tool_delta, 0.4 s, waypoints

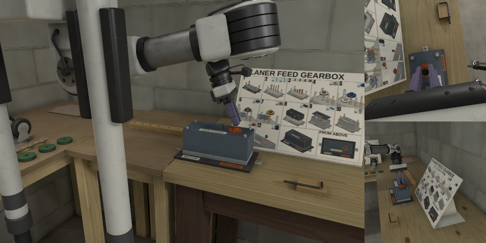R 168 265 833, 36 92 -13, -34 0 -94, 17. Base. Camera 399, 0 31 95, 100 1 0

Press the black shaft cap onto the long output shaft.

R499499504500500500483 B500500500
